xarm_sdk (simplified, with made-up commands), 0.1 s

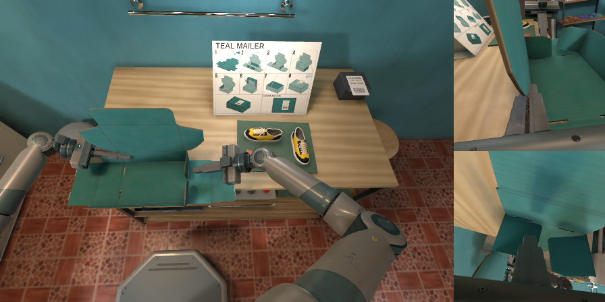R 506 -157 59, 8 85 -52, -99 2 -13, 0. L 570 104 56, 0 -94 -35, -100 0 1, 2. Base. Camera 190 -222 830, 45 -5 -89, -3 -100 4
right.set_servo_cartesian([505.9, -157.2, 58.9, -166.1, 57.9, -79.3])
right.set_gripper_position(0)
left.set_servo_cartesian([569.8, 104.0, 56.4, 178.1, -69.6, -88.0])
left.set_gripper_position(17)
base.move(0.0, 0.0, 0.0)

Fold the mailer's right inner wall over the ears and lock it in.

right.set_servo_cartesian([474.3, -217.0, 70.1, -155.0, 51.4, -61.6])
left.set_servo_cartesian([569.6, 103.9, 55.9, 178.8, -69.9, -88.7])
left.set_gripper_position(8)
base.move(0.0, 0.2, 0.0)
